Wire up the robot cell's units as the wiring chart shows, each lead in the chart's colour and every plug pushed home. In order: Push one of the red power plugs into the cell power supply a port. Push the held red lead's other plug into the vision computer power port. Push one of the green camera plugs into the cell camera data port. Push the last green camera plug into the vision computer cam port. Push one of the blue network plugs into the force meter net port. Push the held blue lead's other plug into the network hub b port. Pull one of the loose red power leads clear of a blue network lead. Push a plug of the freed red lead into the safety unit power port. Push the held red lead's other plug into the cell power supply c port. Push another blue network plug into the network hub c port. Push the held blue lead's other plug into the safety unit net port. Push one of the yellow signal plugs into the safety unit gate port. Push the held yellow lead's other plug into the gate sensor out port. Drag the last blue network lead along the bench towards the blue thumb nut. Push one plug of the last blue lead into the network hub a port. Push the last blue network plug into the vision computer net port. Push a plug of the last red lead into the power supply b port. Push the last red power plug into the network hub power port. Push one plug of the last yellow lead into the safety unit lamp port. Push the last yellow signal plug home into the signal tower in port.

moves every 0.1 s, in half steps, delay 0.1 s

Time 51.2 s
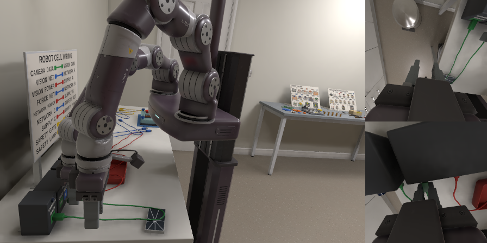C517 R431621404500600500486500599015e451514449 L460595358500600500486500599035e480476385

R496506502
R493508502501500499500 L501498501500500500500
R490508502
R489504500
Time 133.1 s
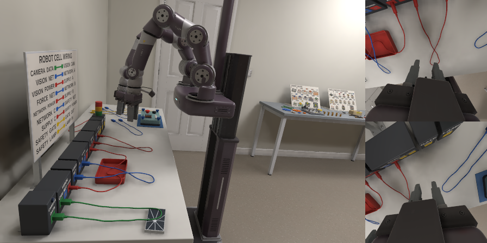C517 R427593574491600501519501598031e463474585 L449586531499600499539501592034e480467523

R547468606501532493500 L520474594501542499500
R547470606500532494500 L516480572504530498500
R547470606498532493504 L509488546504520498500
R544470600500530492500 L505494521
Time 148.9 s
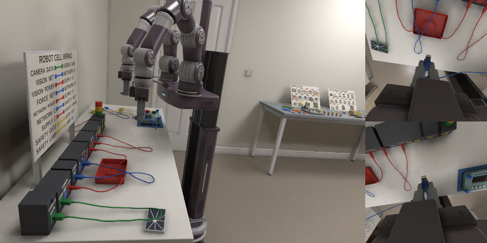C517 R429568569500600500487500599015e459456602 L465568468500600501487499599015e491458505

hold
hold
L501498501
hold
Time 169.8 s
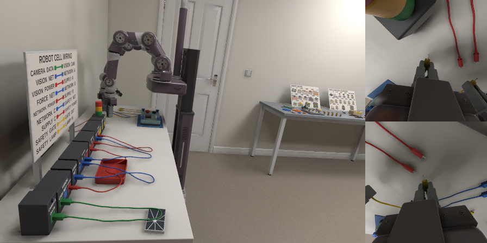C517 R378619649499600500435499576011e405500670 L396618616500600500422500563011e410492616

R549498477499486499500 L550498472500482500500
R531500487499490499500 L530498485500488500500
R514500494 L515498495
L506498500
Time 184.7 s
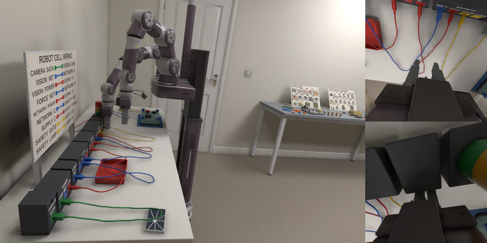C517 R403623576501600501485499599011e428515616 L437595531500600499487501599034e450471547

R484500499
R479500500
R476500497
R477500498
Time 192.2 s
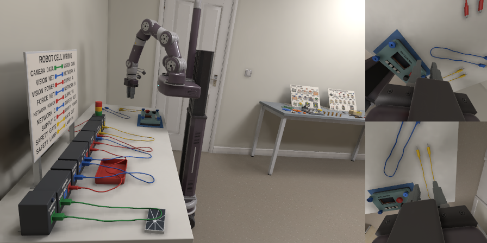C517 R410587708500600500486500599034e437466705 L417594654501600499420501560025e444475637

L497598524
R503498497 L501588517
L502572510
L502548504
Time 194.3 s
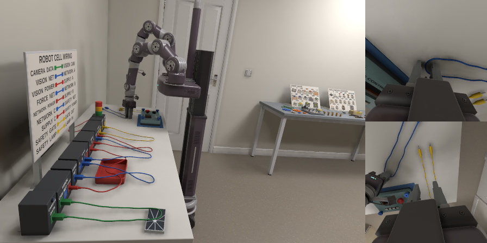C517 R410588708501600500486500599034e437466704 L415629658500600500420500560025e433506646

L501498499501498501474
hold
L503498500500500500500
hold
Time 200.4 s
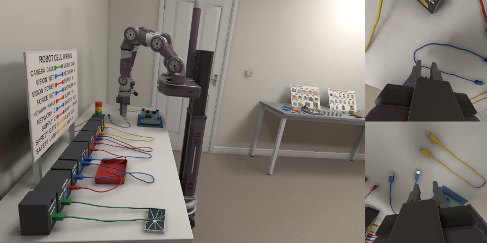C517 R404603688500600501561499580034e425479691 L414613616500600500445500584026e425487615

R490524469499536501500 L473488521500538500500
R482548446500564500500 L448478542501572501505
R484558447500558500500 L434474551501588501500
R490556464499540501500 L433474552500590500506
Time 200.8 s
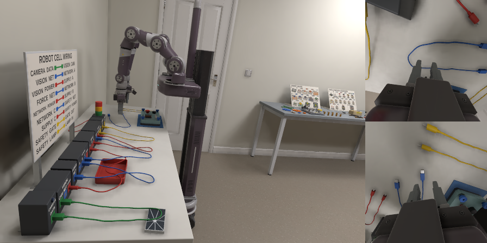C517 R400612680501600501584499554034e421488684 L405609623500600500487500599030e426485619

R496542483499522501500 L434472551500590500500
R503528494 L436472552501590501500
R504512498499500501500 L436472552501590501500
L434474551501590501503
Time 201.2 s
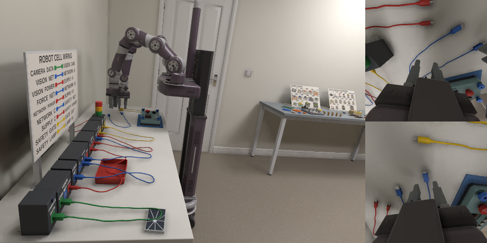C517 R400619677500600501589499546034e419494682 L390603635500600500553500585032e425487625

L437474548501586501500
L442476545501578501500
L458482534500560500500
L474488520500538500500
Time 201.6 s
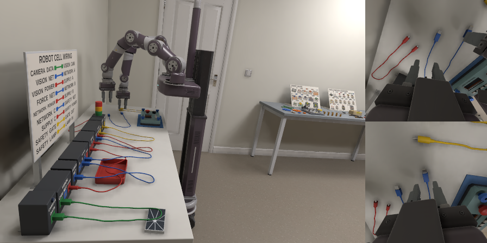C517 R400619677500600501589500546034e419494682 L378598644501600500590499543035e423491629

L489492509501518501500
hold
L501498499
hold
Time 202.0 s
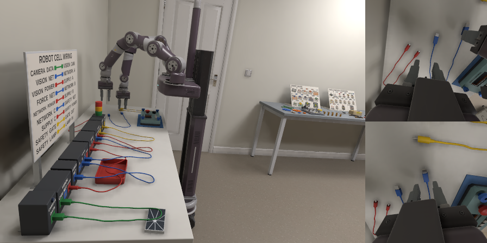C517 R400618677500600500589500546034e419494682 L376598645500600500594500535035e423492629

R500500500
R501510501
R503520503
R502530504
R502536504
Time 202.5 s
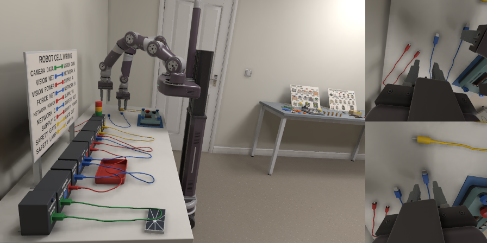C517 R400622678500600501589499546034e417498683 L376598645500600500593500535035e423492629

R501534501
R501526501
R503518500 L503498500
R501510499499500501500
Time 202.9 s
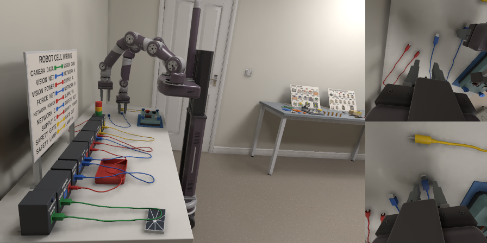C517 R400629679500600501589499546034e415504683 L376598645500600500593500536035e423492629

R501504499
hold
hold
hold
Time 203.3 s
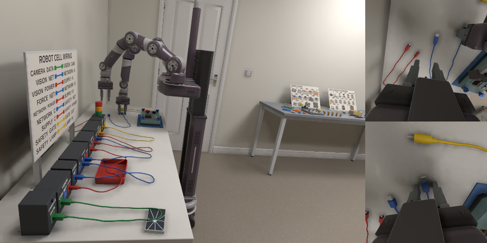C517 R400630678500600500589500546034e415504683 L376598645500600500593500536035e423492629

R503498500500500500466
hold
hold
hold
hold
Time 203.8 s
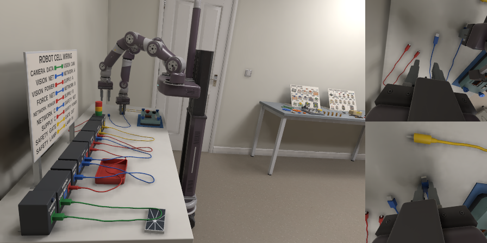C517 R400630679500600500589500546015e415504683 L376598646500600500593500536035e423492629

hold
R501488499 L506510508
R503474500 L509526519
R510456501 L514546535
R516438501 L519564547
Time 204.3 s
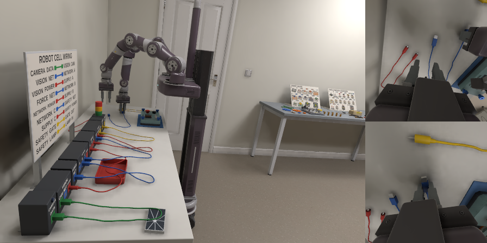C517 R401625679500600500589500546015e417499683 L377604650500600500593499536035e423497633

R526430502 L520568546
R536430503 L517564535
R533446503 L509546519
R524466500 L505528507
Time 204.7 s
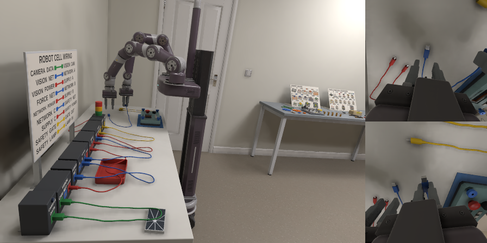C517 R406611679499600500589501546015e423486684 L380617658501600500593499536035e422508638

R513484498
R504494498 L501502499
hold
hold
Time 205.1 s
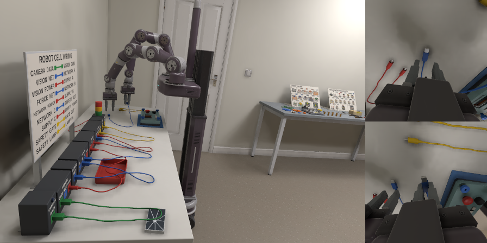C517 R408609679500600500589500546015e424484684 L380619658500600500593500536035e422509639

hold
hold
L500508500500502500500
L497520500
L496528502499502501500
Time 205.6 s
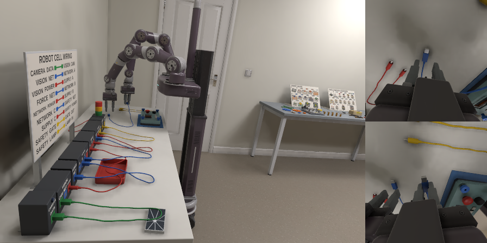C517 R408609679500600500589500546015e424484684 L380621658501600500594499535035e421512639

L497532500
L499530499501502501500
L500524500
L501516499
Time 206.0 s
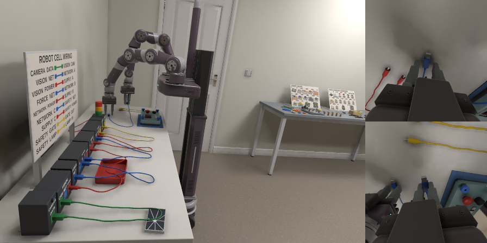C517 R408609679500600500589500546015e424484684 L379628658500600500594500533035e421518639

L503510500
hold
hold
L501498499500500500465
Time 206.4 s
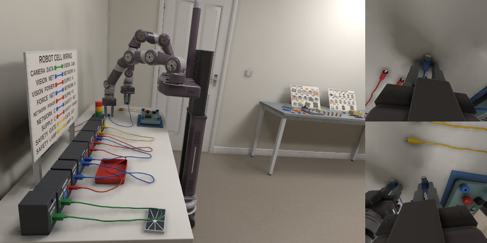C517 R408609679500600500589500546015e424484684 L379629658500600500594500533035e421520639

hold
hold
hold
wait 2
R499488507500496500500 L501486499
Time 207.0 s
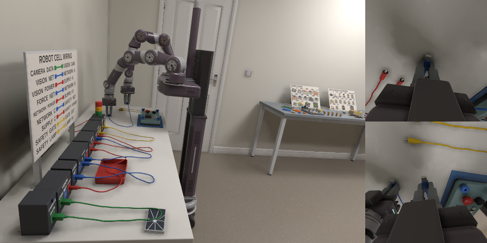C517 R408609679500600500589500546015e424484684 L379629658500600500594500533015e421520639

R494474516500490500500 L501472499
R487456529501484501500 L504454498
R481440542503478500500 L505438494500498500500
R475422553501472499500 L512424481500494500500
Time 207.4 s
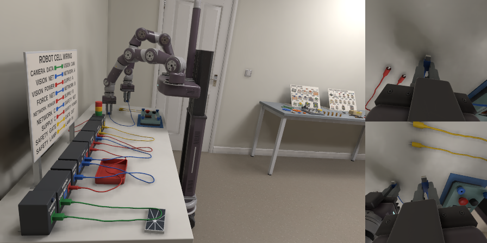C517 R405602684500600500584500554015e427477690 L379622658500600501594500534015e422511638

R471412561501470499500 L518420465499488499500
R469408564503468500500 L527424446499482499500
R471410558503466500500 L537430430499478499500
R480418539503466500500 L543434417500474497500
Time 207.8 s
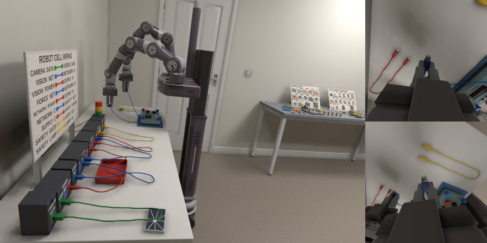C517 R398584697499600499570501572015e435465699 L383606650499600500590501543015e425492632

R493430513503466500500 L546436412500470497500
R512450475503466500500 L547436410499470499500
R529468439501466499500 L548436409499470499500
R542482413501466499500 L548438409497470497500
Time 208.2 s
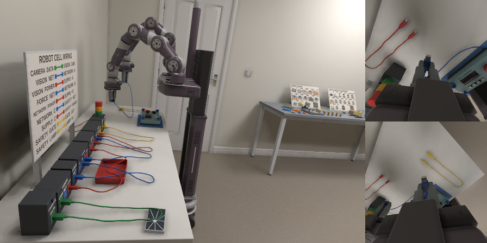C517 R398571697499600501549500587015e443458697 L393592631499600501579500562015e432475620

R548488397499466499500 L546438409497470497500
R552492393499466499500 L546438409500470497500
R552492393499466499500 L547440410500470497500
R548494403496470499500 L548448409499470499500
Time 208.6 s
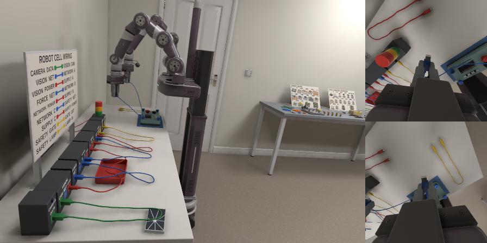C517 R408569675500600502525498597015e450456688 L403579612499600501563499578015e443462607

R542494419496474499500 L548456406499470499500
R529496442497482497500 L550468404497470497500
R517496464499490499500 L550478402497470497500
R509498484 L551486397499470499500
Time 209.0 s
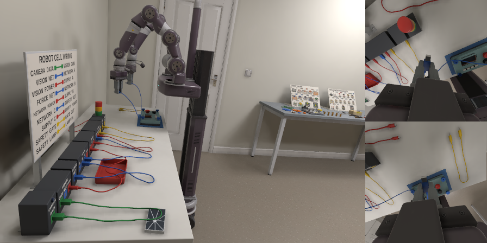C517 R416568660500600501508499600015e453456682 L413571591500600501544499590015e453456597

R505500494497498500500 L552492396499470499500
R503500500 L552494396497470497500
R501498501500500500500 L552492399496470499500
L546492409496472499500
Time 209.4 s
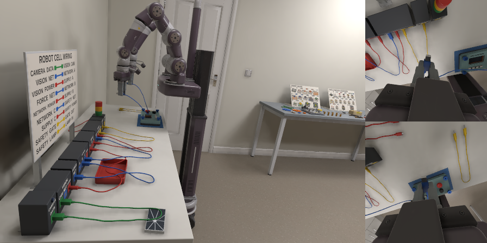C517 R416568659500600500507500600015e453456682 L424569569500600502523498597015e460455586

L541494423499478499500
L529494445499484499500
L518496465499490499500
L509498484
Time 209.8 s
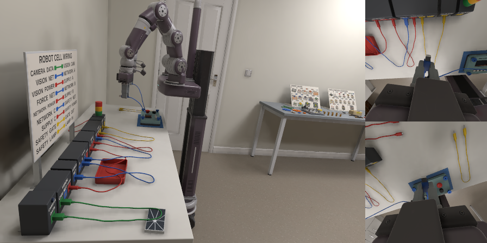C517 R416568659500600500507500600015e453456682 L431568554500600501508499600015e463455580

L503498497497498500500
L501498501
hold
hold
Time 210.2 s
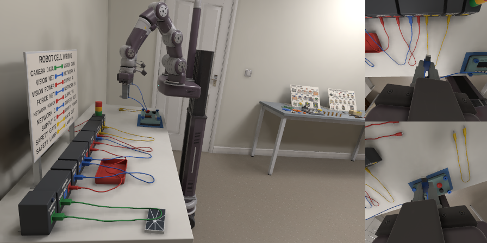C517 R416568659500600500507500600015e453456682 L431568552500600500507500600015e463455580

hold
R502498504 L502498504
R503498506
L502496504
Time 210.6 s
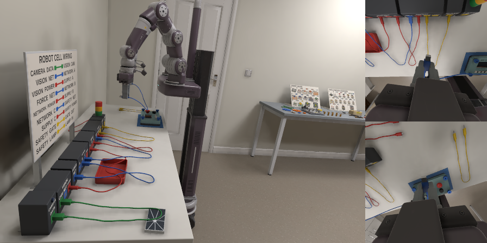C517 R416568659500600500507500600015e453456683 L431568553500600500507500600015e463455580

hold
hold
hold
hold
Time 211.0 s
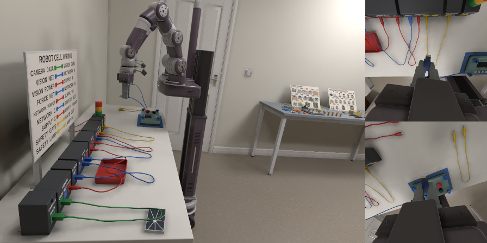C517 R416568659500600500507500600015e453456683 L431568553500600500507500600015e463455580

hold
hold
hold
B500501500
B501506501
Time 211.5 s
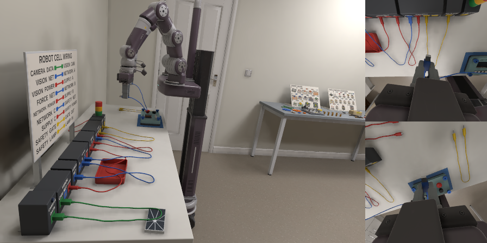C517 R416568659500600500507500600015e453456682 L431568553500600500507500600015e463455580

B501513503
B502520504
L503502494 B503527506
B503534507
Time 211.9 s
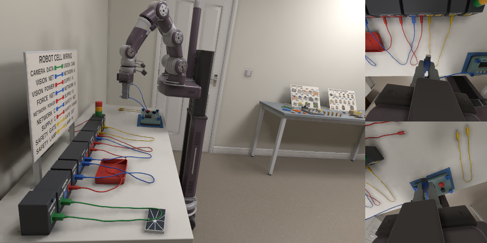C517 R417568650500600500506500600015e453456674 L433568544500600500505500600015e464455571

B504541508
B504546509
B505552511
B505556512
